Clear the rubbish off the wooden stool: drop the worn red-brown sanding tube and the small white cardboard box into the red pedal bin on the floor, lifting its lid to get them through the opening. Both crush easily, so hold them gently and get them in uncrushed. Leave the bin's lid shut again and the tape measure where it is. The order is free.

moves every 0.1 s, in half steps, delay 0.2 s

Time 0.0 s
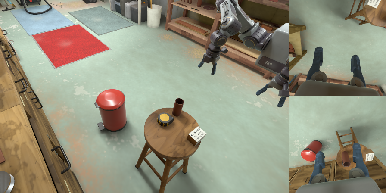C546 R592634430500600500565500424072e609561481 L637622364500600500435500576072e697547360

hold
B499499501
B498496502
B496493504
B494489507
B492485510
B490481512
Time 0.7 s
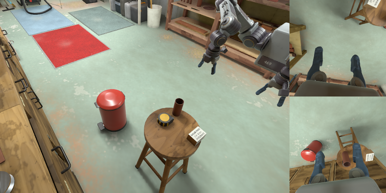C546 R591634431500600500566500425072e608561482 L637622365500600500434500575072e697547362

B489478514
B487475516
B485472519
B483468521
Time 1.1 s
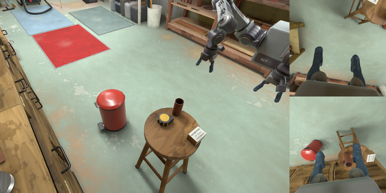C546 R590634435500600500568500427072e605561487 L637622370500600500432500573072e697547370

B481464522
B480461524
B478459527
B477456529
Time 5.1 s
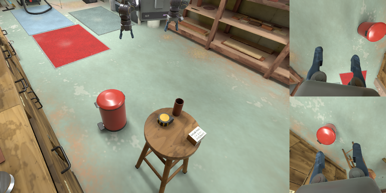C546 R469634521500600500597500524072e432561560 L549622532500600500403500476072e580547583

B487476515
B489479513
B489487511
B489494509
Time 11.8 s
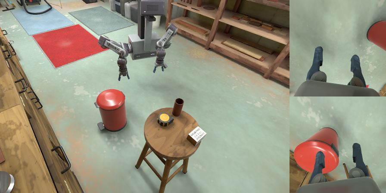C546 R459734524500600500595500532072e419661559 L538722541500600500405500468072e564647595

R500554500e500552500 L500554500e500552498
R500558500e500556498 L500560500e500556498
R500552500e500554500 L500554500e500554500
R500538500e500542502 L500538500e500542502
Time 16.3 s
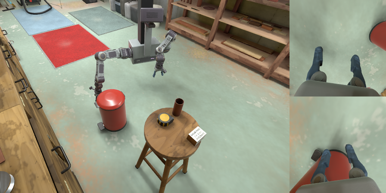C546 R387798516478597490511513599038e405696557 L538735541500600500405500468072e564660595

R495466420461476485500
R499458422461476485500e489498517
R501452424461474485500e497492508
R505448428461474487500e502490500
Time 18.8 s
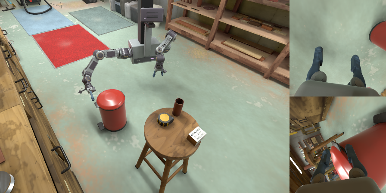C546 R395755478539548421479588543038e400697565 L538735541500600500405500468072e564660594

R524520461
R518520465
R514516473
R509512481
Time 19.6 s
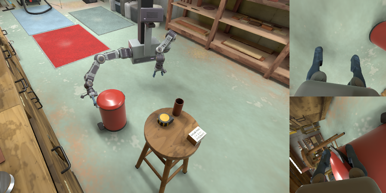C546 R402759468540547422478588542038e402704560 L538735541500600500405500468072e564660594

R506442504479476517500
R510430505475470518500
R512424505475468520500
R516422507475466522500
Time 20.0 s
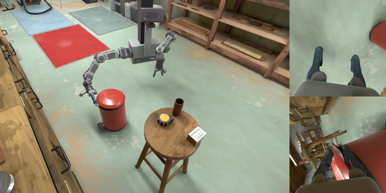C546 R402752469545543422466589530020e402703560 L538735541500600500405500468072e564660594

R519422509477464523500
R523422513478464525500
R527422516480462525500
R531422518482462525500
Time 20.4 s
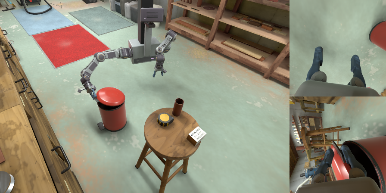C546 R405739470555539426451587509020e402700561 L538735541500600500405500468072e564660594

R535424520484462527500
R539426522486462527500
R542428527488462529500e515476489
R546430529490462529500e517472491
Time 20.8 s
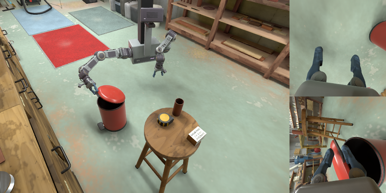C546 R410726473564541435439578489020e403697560 L538735541500600500405500468072e564660594

R550434531494462532500
R554436533496462532500
R558440536498464532500
R562444538500464532500
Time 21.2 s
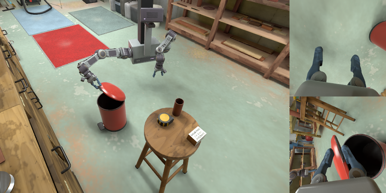C546 R416716477568548445431568473020e406692559 L538735541500600500405500468072e564660594

R565448542504466534500
R569452544506466536500e540436507
R571456547508470539500
R573460547510472539500
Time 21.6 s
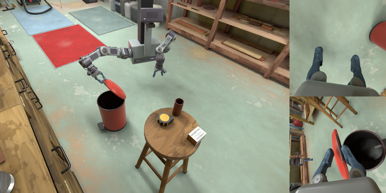C546 R427705484567563461426552457020e410684559 L538735541500600500405500468072e564660594

R575462549512474539500
R577466549514476539500e561436514
R579472549516478539500e567434520
R577478549518482539500e571438525
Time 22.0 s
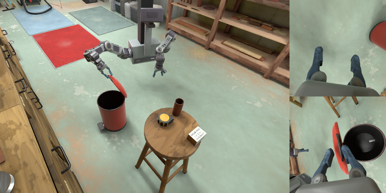C546 R439698492556579474424538448020e419672560 L538735541500600500405500468072e564660594

R571484547516486537500e567450520
R563488542514490533500e561462516
R554494535512492527500
R544496529511496523500
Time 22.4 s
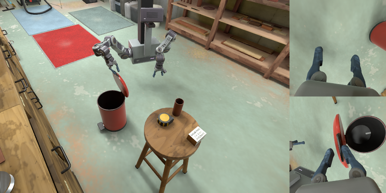C546 R451695500539591487422525443020e431662563 L538735541500600500405500468072e564660594

R533498522509498517500
R523498513505498510500
hold
R504500502502500502500
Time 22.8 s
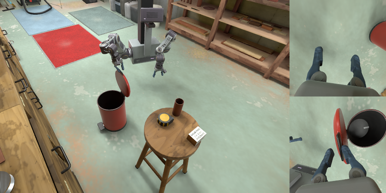C546 R459694505527596493421518442020e439658565 L538735541500600500405500468072e564660594

hold
hold
hold
R496484502500500500510
R492468501500500500518
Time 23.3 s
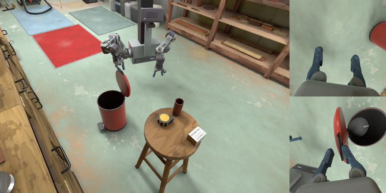C546 R460694505526596494421518442020e440657565 L538735541500600500405500468072e564660594

R488450503
R484440505500500500519
R478438507502506502500
R475444508504516504509
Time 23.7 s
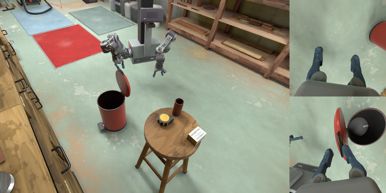C546 R459690505526596494421518442028e436658565 L538735541500600500405500468072e564660594

R473462508506528506500
R473482508505536508506
R473494508507542510500
R473500508507544510506
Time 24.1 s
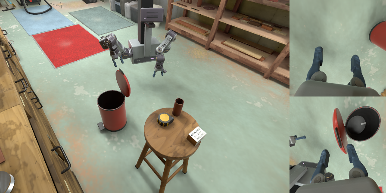C546 R455680507524597494416517448045e433659566 L538735541500600500405500468072e564660594

R473500508509546511500
R475500508509544511505
R475500508509544511500
R475502510507544510505
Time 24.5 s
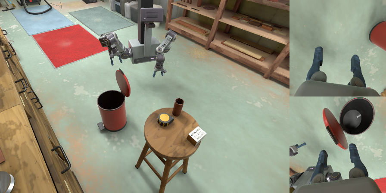C546 R450680508517598493405514472055e434657569 L538735541500600500405500468072e564660594

R473502510507544510500
R473500510507546510505
R473500508509544511500
R475500508509542511503
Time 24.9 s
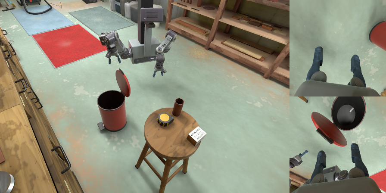C546 R446680510509599495400509498064e436655572 L538735541500600500405500468072e564660594

R480500507507536508500
R484500505505530508500
R488500505504520506500
R494500504502512504500
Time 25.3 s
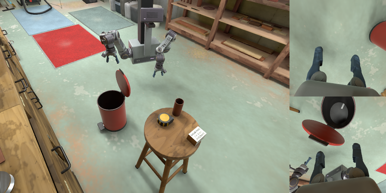C546 R442680511503600498403503523071e438654573 L538735541500600500405500468072e564660594

hold
R498500500
hold
hold
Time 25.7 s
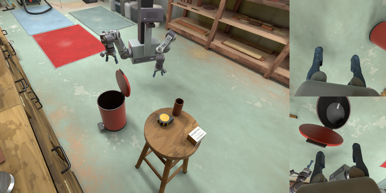C546 R440680512500600500405500532071e439653573 L538735541500600500405500468072e564660594

R500498500 L500498500
R500490500e504488502 L500490500e500490502
R500478500e504476502 L500478500e500476502
R500464500e504462502 L500464500e500462500
R500452500e500454500 L500452500e500452502
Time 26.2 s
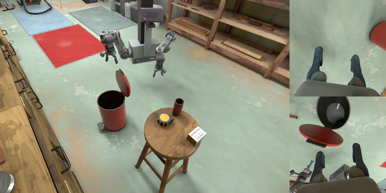C546 R440680512500600500405500532071e440653573 L538734541500600500405500468072e564660595

R500440500e498450498 L500440500e498446504
R500436500e498450496 L500434500e498444504
R500440500e498450496 L500438500e498446504
R500448500e500450498 L500446500e500448500
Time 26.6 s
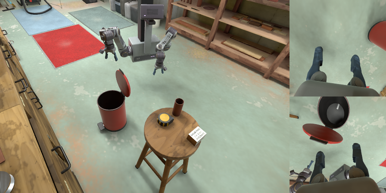C546 R440673512500600500405500532071e440646573 L538728541500600500405500468072e563653595

R500448500e500448498 L500450500e500448500
R500448500e500446500 L500448500e500448500
R500448500e502446500 L500450500e500448498
R500448500e502446500 L500448500e500448500
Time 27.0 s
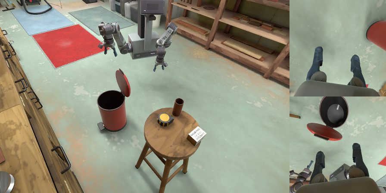C546 R440663512500600500405500532071e439638573 L538718541500600500405500468072e563644595

R500448500e502448500 L500450500e500448498
R500448500e500448498 L500448500e500448500
R500446500e500448498 L500448500e500448500
R500450500e500448500 L500450500e500448500
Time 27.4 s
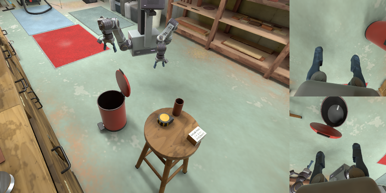C546 R440653512500600500405500532071e440629573 L538708541500600500405500468072e563635595

R500450500e500448500 L500450500e500448498
R500450500e500448500 L500448500e500448500
R500448500e500448500 L500448500e500448500
R500448500e500448498 L500448500e500448500
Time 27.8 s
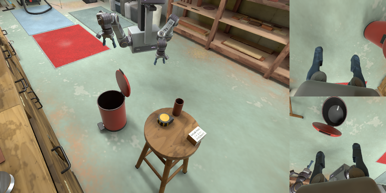C546 R440645512500600500405500532071e439620573 L538699541500600500405500468072e563626595

R500448500e502448500 L500448500e500448500
R500452500e502448500 L500452500e500450498
R500458500e504446502 L500458500e502452496
R500470500e504454502 L500470500e502462494
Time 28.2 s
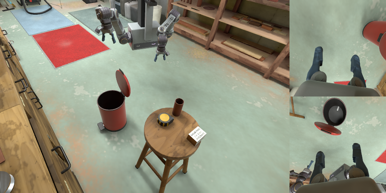C546 R440637512500600500405500532071e439611573 L538692541500600500405500468072e563617595

hold
R500494500
hold
hold
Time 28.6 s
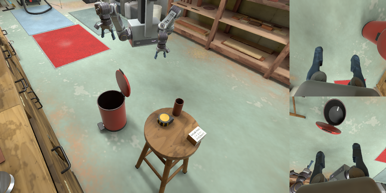C546 R440630512500600500405500532071e440604573 L538685541500600500405500468072e564611595

B501501500
B506503500
B512505500
B519508500
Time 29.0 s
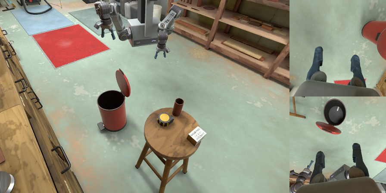C546 R440630511500600500405500532071e440603573 L538685541500600500405500468072e564610594

B525510500
B531513500
B537515500
B542518500
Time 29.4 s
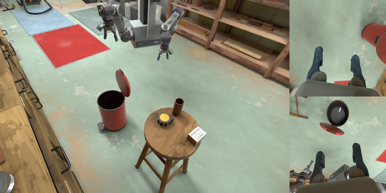C546 R447630504500600500405500532071e445603567 L544685533500600500405500468072e569610588

B546520500
B551522501
B555523501
B558524500
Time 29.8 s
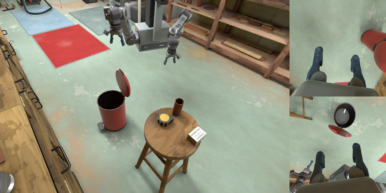C546 R460630489500600500405500532071e458603553 L558685518500600500405500468072e582610574

B561525500
B564527500
B565528500
B566528500
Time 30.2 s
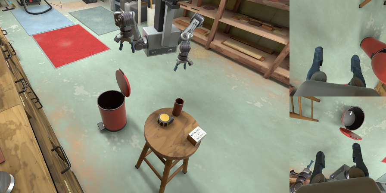C546 R479630468500600500405500532071e476603532 L577685497500600500405500468072e600610554

B567528501
B567528501
B566527500
B564527500
